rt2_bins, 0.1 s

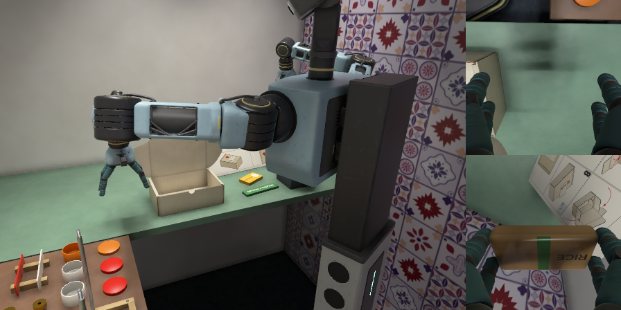R 461 -486 298, 6 -26 -96, 98 19 1, 108, tips 19 -61 131, 19 63 131, -19 61 131, -19 -61 131. L 522 304 126, 0 -1 -100, 40 92 -1, 112, tips 19 66 131, 19 -66 132, -19 -66 131, -19 67 131. Base. Camera -352 768 607, 62 -69 -37, -74 -67 1

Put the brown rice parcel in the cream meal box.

0 125 145 124 128 127 134 43 128 128 128 128 128 128 128 128 128 128 128 128 128 128 128 128 128 128 1 128 128 128 128 128 128 128 128 128 128 128 128 128 128 128
